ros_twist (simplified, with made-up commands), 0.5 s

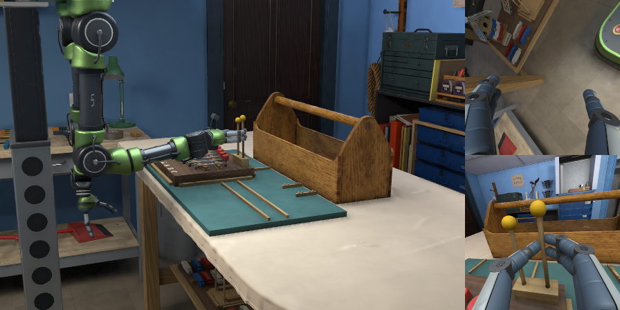R 601 -86 1131, 98 17 1, 17 -98 0, 3, tips 0 -10 146, 12 10 147, -12 11 146. L 161 451 664, 54 2 -84, -74 -47 -49, 126, tips 0 75 145, 12 -74 147, -12 -74 147. Base. Camera -150 -1919 1528, 35 91 -23, 93 -36 0

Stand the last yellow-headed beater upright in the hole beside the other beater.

right_twist: {linear: {x: -0.002, y: 0.000, z: -0.023}, angular: {x: 0.00, y: 0.00, z: 0.00}}
right_gripper: {position: 0.000}
right_thumb: {thumb_x: 0.000, thumb_y: 0.000, thumb_z: 0.000}
right_index: {index_x: 0.000, index_y: 0.000, index_z: 0.000}
right_middle: {middle_x: 0.000, middle_y: 0.000, middle_z: 0.000}
left_twist: {linear: {x: 0.000, y: 0.000, z: 0.000}, angular: {x: 0.00, y: 0.00, z: 0.00}}
left_gripper: {position: 0.126}
left_thumb: {thumb_x: 0.000, thumb_y: 0.000, thumb_z: 0.000}
left_index: {index_x: 0.000, index_y: 0.000, index_z: 0.000}
left_middle: {middle_x: 0.000, middle_y: 0.000, middle_z: 0.000}
cmd_vel: {linear: {x: 0.000, y: 0.000}, angular: {z: 0.000}}
